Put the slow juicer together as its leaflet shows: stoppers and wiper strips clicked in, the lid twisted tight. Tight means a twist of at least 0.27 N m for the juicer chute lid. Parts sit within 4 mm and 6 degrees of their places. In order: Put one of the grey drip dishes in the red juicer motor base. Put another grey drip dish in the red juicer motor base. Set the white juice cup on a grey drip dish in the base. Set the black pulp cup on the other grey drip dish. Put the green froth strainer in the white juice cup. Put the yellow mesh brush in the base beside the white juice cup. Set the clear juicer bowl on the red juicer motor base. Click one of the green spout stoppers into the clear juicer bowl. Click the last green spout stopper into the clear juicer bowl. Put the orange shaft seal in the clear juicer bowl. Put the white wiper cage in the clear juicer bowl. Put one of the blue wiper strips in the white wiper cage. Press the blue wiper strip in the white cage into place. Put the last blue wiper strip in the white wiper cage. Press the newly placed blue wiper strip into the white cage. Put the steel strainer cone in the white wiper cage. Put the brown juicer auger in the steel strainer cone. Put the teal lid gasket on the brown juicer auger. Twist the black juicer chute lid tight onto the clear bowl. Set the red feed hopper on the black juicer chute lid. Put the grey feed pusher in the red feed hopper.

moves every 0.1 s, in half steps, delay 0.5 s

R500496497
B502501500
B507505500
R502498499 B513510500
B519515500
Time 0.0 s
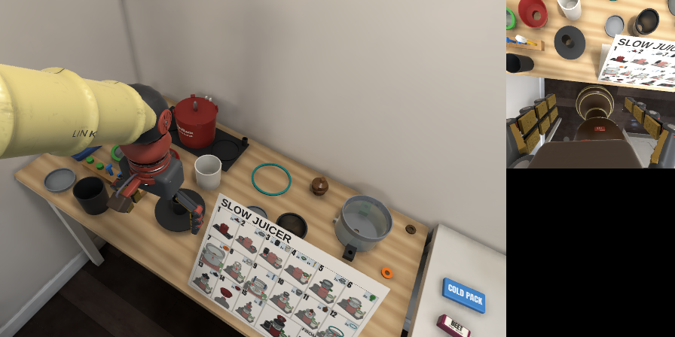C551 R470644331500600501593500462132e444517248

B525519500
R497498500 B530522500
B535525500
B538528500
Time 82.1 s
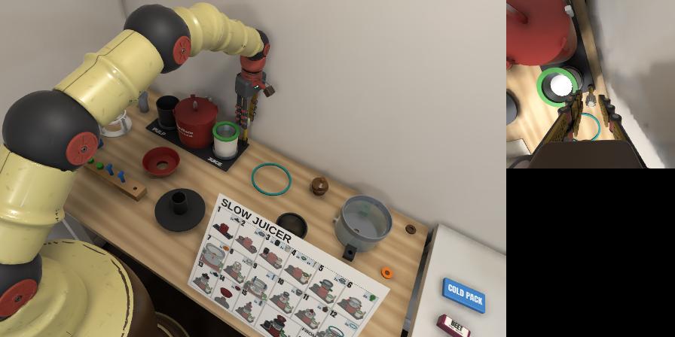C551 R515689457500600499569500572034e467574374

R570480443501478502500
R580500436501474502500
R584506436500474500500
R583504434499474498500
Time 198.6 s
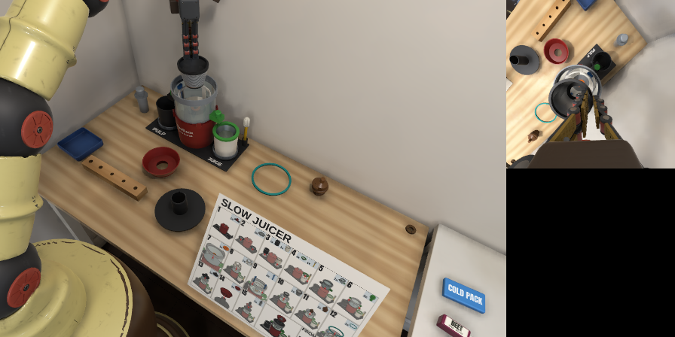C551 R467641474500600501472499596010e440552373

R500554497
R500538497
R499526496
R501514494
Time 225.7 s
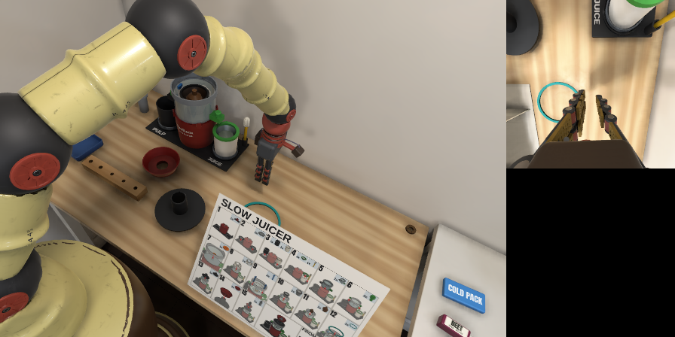C551 R532702400499600500548500588022e480559347

hold
hold
hold
hold
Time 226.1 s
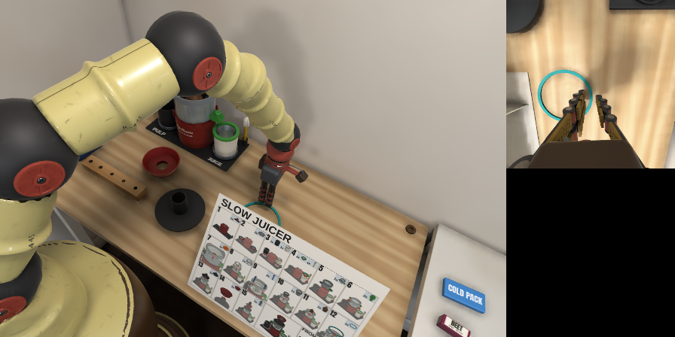C551 R535712390499600500548500588022e484563345

hold
hold
hold
hold
R498508501502502499500
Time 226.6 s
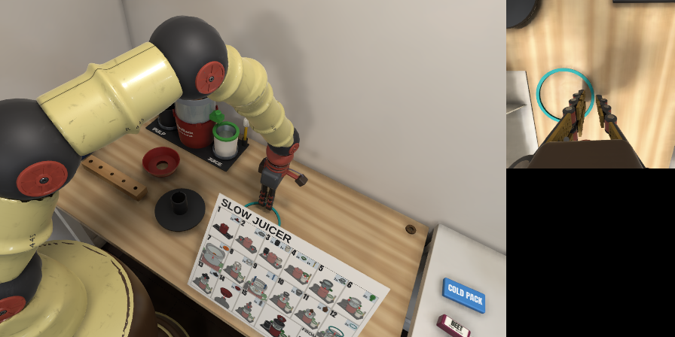C551 R535713390500600500548500588022e484563345

R502520503
R501526502
R500520500
R497512500
R497504500
hold
R497500500500500500490
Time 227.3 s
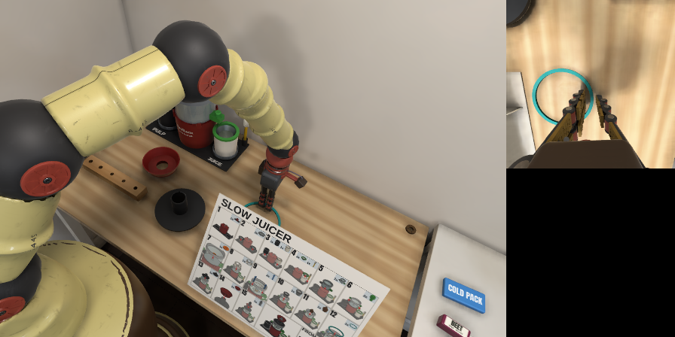C551 R535717391500600501549500587022e485566347

R497500500500500500490
R497500500500500500490
hold
hold
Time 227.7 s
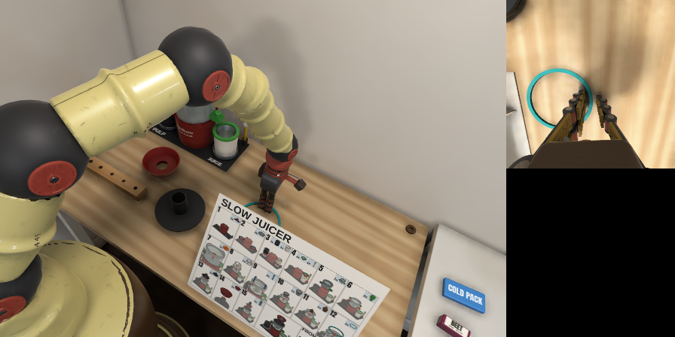C551 R536719391500600501549499587022e486568347

R496500498500500500481
hold
hold
hold
hold
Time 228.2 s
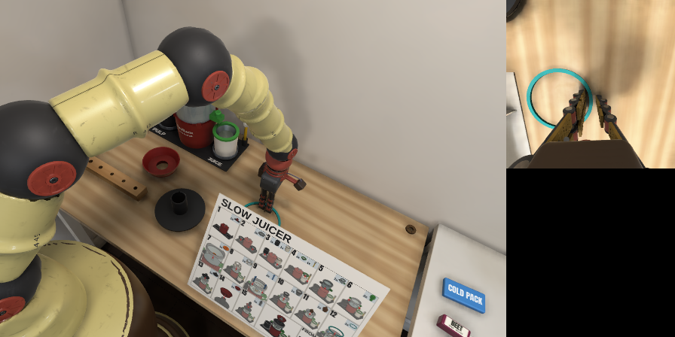C551 R536719391500600500549499587016e486568347

hold
hold
R498478497
R498454497
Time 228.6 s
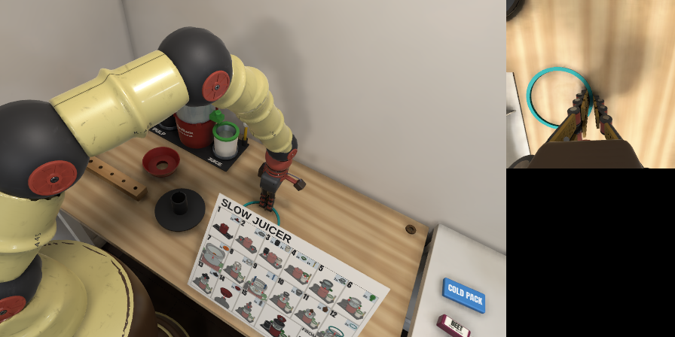C551 R535719391501600500549499587010e486568347

R500422500
R497404500
R498392501
R498390501
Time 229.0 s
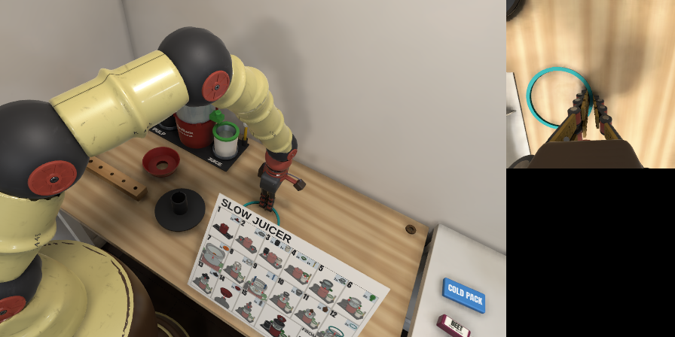C551 R535719391500600500549500587009e485567347

R500388500
R500390500
R500390500
R498388501
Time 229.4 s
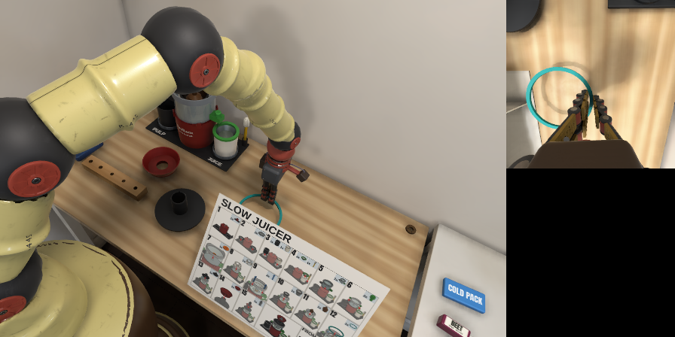C551 R535702390501600501549499587009e480554342

R497386500
R495390503
R483406524
R466426549
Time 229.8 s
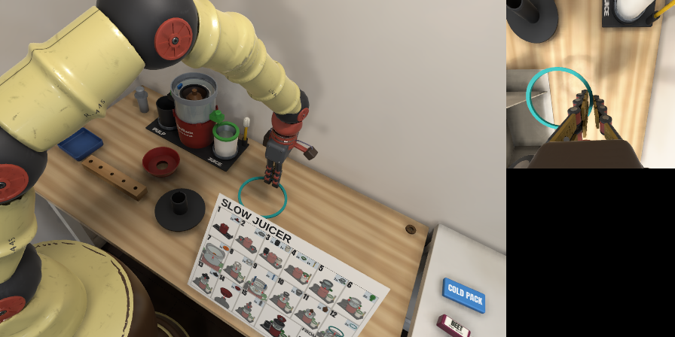C551 R535679390501600501549499587009e472542335

R450458572
R444482586
R439496590
R439496590
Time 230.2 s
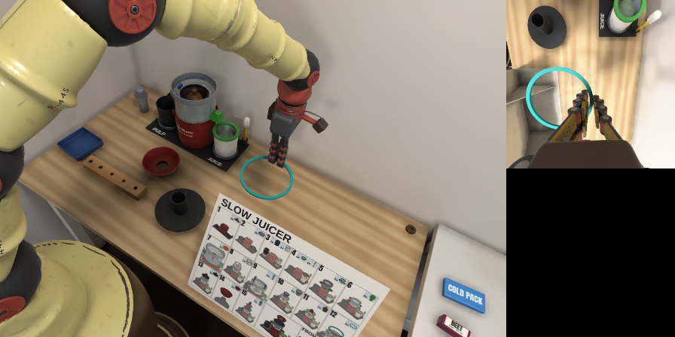C551 R534654392501600501549499587009e465533331

R439494587
R438494585
R439496587
R440496589
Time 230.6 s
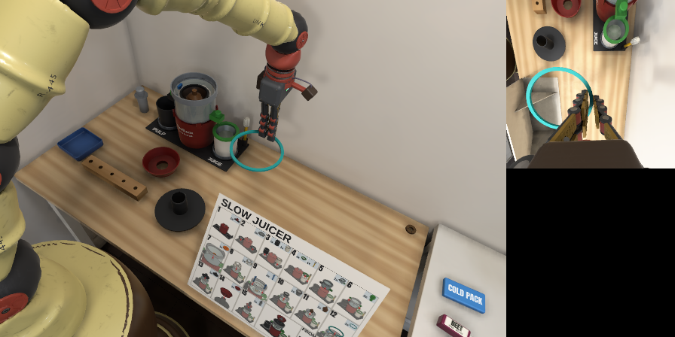C551 R524649408501600500549500587009e461534338

R440496589
R440496589
R439496587
R439496587
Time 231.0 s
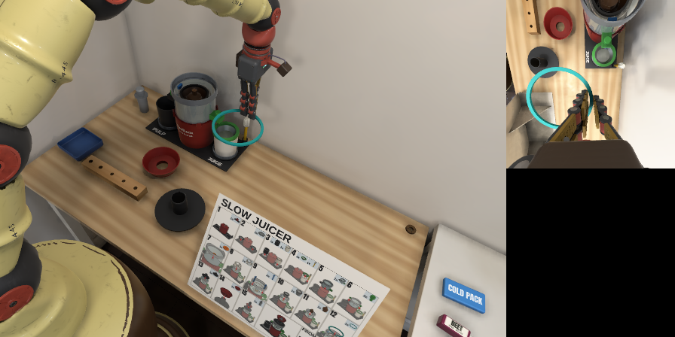C551 R511648427501600500549500587009e457538348

R441496586
R442496585503500500500
R446496582
R450498575
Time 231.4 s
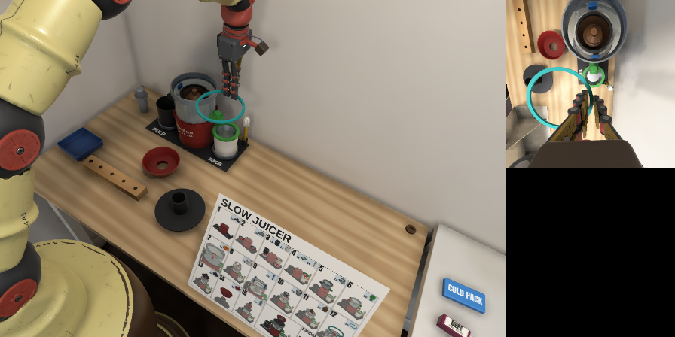C551 R498648447500600500549500587009e453545360

R462504557
R475510537
R489510515
R497506502
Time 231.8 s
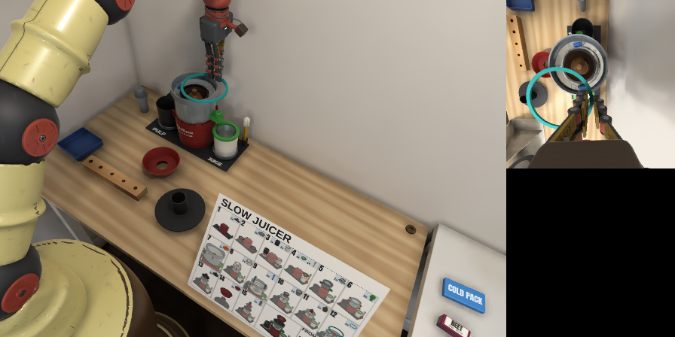C551 R485648467501600500549500587009e448555372

hold
hold
hold
hold
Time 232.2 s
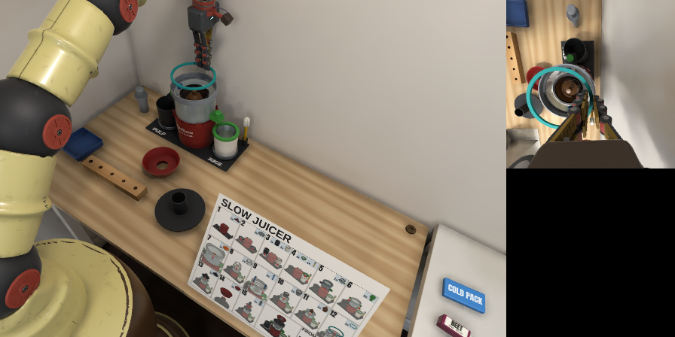C551 R477650479500600500549499587009e446562378

R502498496
R505498494
hold
hold
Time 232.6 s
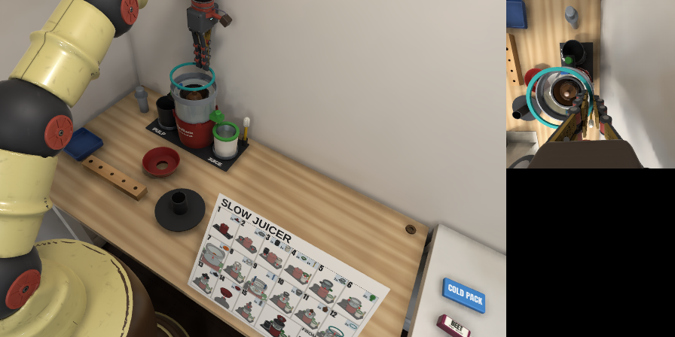C551 R477650479500600501549499587009e446562379

hold
hold
hold
hold
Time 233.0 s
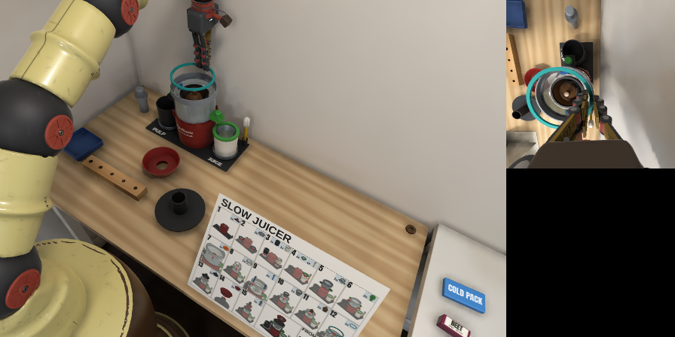C551 R478651479500600501549499587009e446562378

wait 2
R501498494502500499500
R501498494505500497500
R500498493511500495500
R500496493513500494500
R500496493514500492500
R501498494514500492500
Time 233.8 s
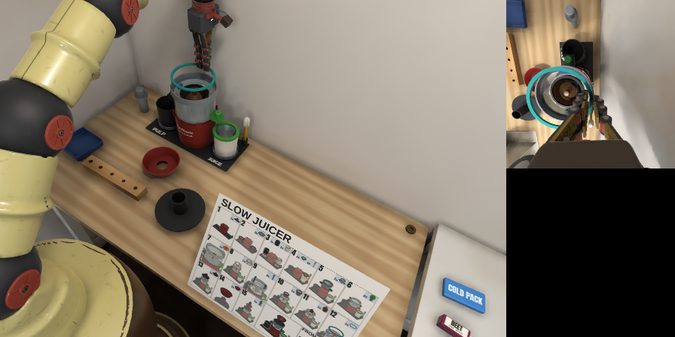C551 R478651479501600501549499587009e446562378

R500502493514500492500
R499510491511500495500
R499516491507500495500
R503518493502500499500
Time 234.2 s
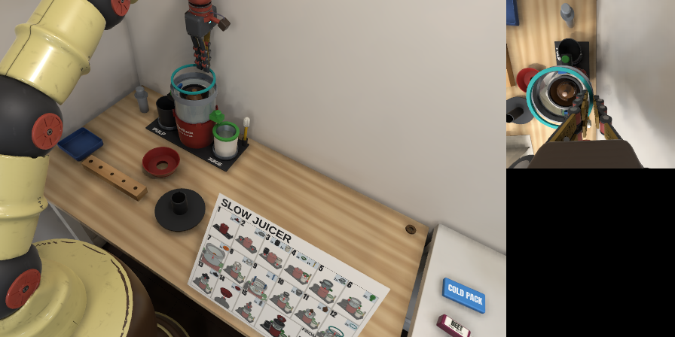C551 R478651478506599511549487586009e444555373

R502516496498500501500
R502514496495500503500
R502510499493500505500
R502504499495500503500
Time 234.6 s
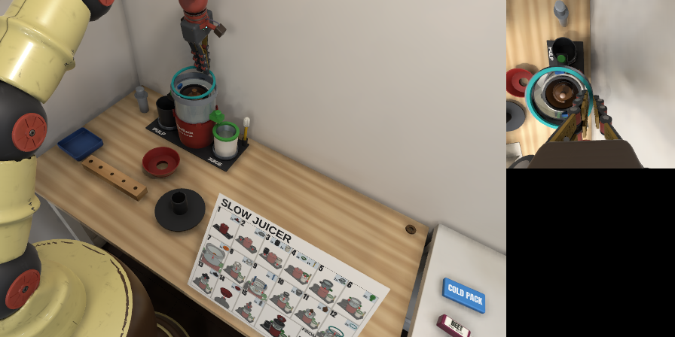C551 R477654477510598518548480585009e442551369

R500502497497500502500
hold
hold
hold
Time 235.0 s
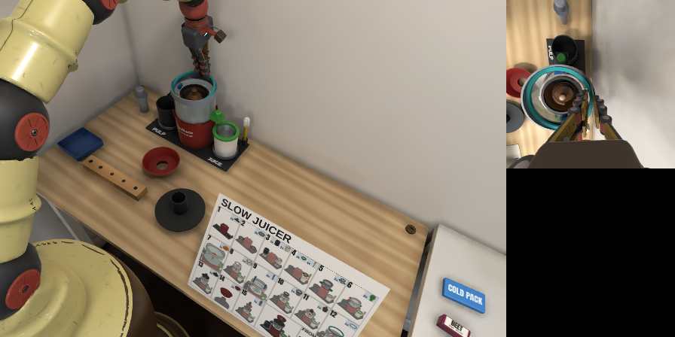C551 R477658477508599515548484586009e443554372

R500498497500500500510
R500498497500500500508
hold
hold
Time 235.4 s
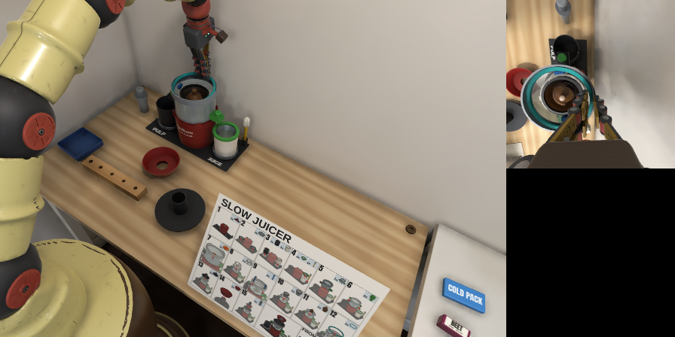C551 R478658477507599513549485586009e444555372

hold
hold
R501486492500500500540
R500472483500500500540
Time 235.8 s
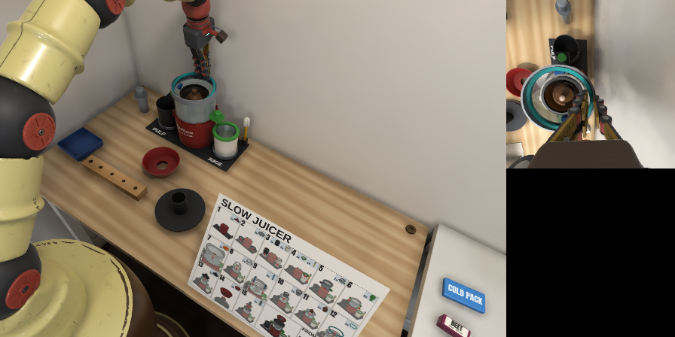C551 R477658477507599513548486586011e444556373

R497466461500500500540
R491476428498500501540
R489488405497500502540
R489496395495500503500
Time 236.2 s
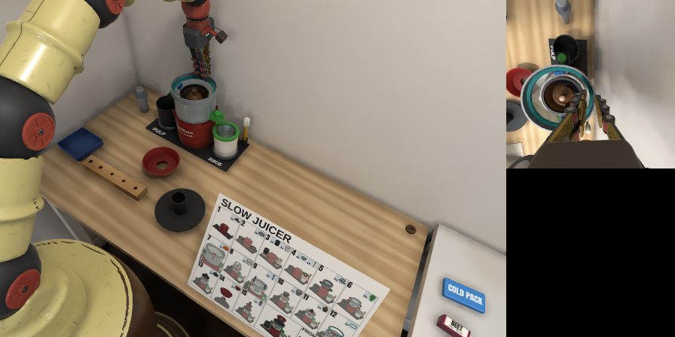C551 R477657477507599513548486586017e443555372

R488500393495500503500
R488504393494500502500
R488508396494500502500
R489518398494500502500
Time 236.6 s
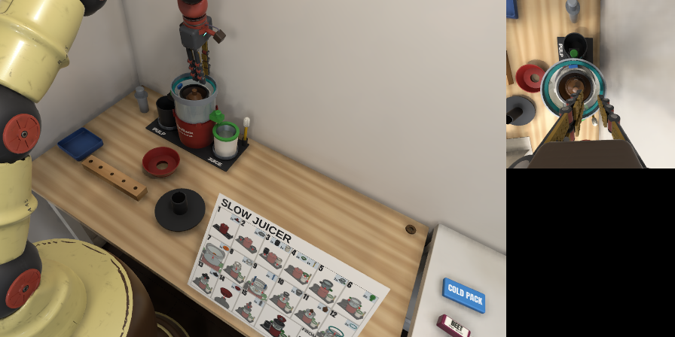C551 R475654461506599512548487586043e442544362

R490530399492500503500
R491542404
R490552409495500503500
R488556410495500503500
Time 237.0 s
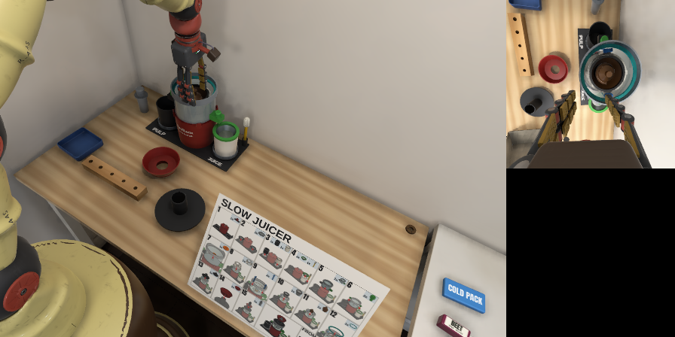C551 R473655441505599510549489587063e439534348

R489556412494500502500
R489556412
R489556412497500502500
R491556411497500502500
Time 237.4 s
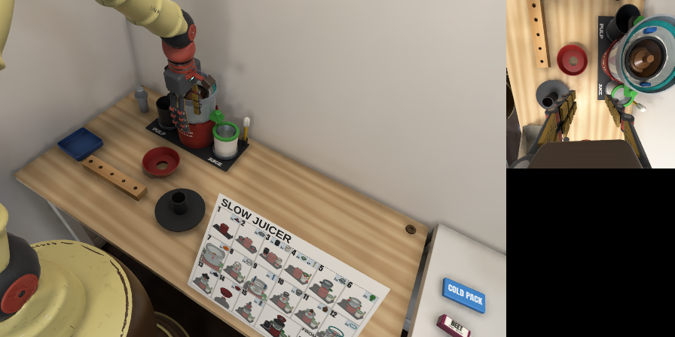C551 R470665420503600506549493587062e438530340

R490554414497500502500
R491552421496500501500
R494546436496500501500
R494536457
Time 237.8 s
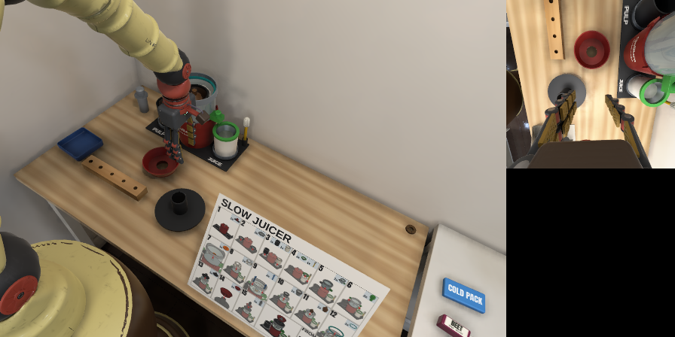C551 R468679400502600503549496587063e439530335

R497524475498500501500
R498516487
R499508496
hold
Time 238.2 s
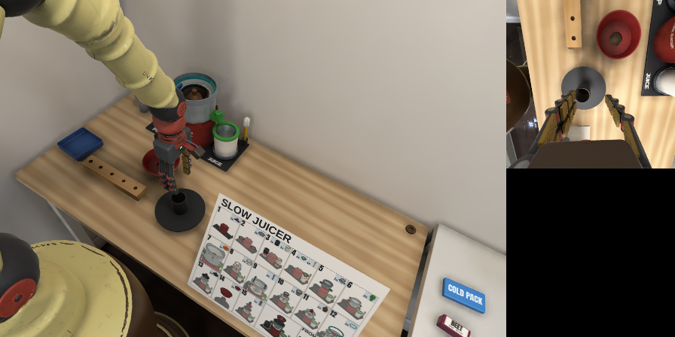C551 R466690385501600501549499587063e441533334

hold
hold
hold
R502510499
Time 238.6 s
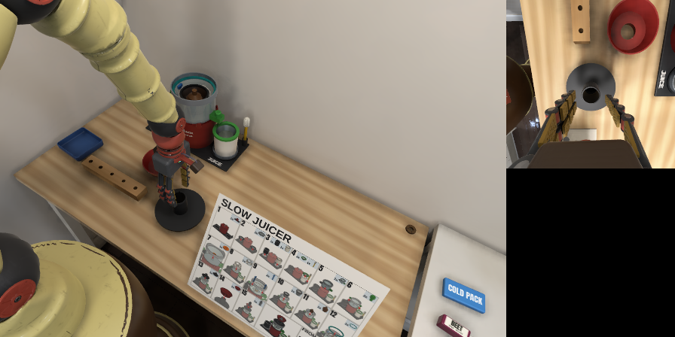C551 R465695382500600500549500587063e442535336

R500524500
R499536498
R499538498
R499534496
R500522497
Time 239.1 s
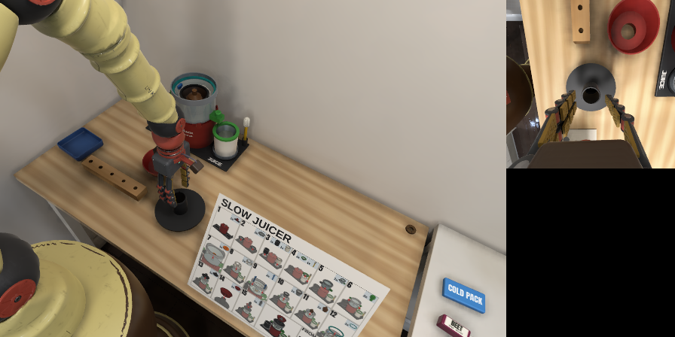C551 R465695383500600500549500587062e442535336

R500512497
R500506497
R500502497
hold
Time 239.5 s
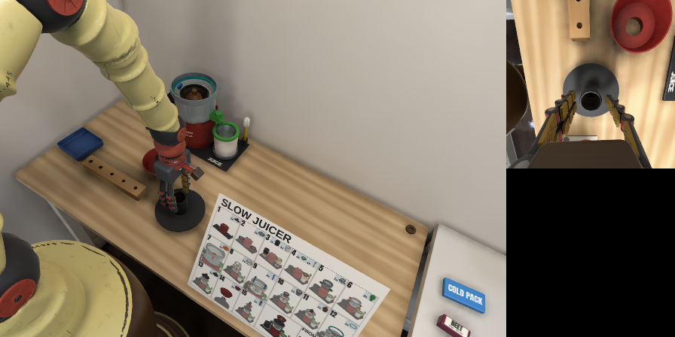C551 R465704383500600500549500587063e445541342

hold
R500498497500500500473
hold
hold
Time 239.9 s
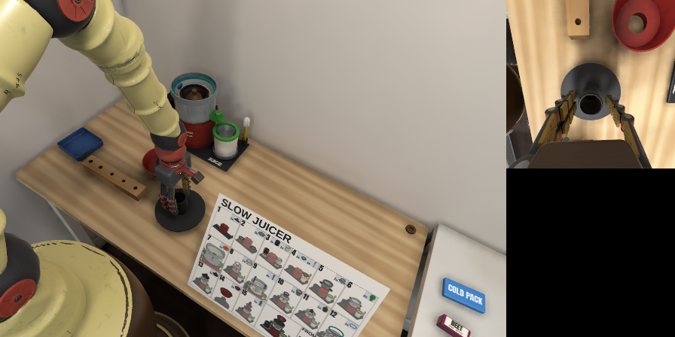C551 R465706383500600500549500587063e446542343

hold
hold
hold
hold
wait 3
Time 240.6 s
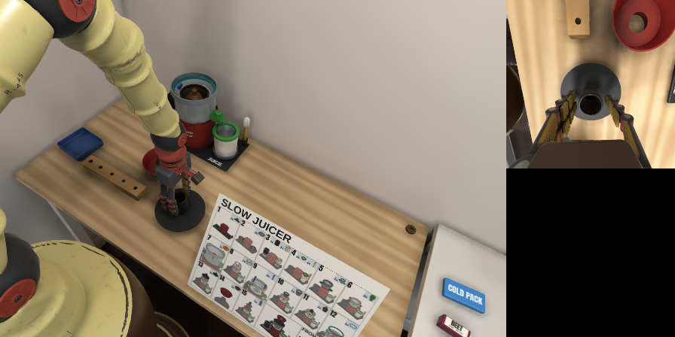C551 R465706383500600500549500587055e446542343

hold
hold
hold
hold
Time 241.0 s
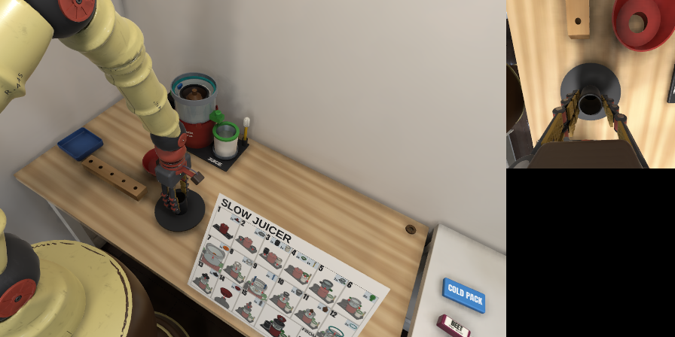C551 R465706383500600500549500587045e446542343

R500478503
R500458507
R501434522
R499420537500498500500
R500412552
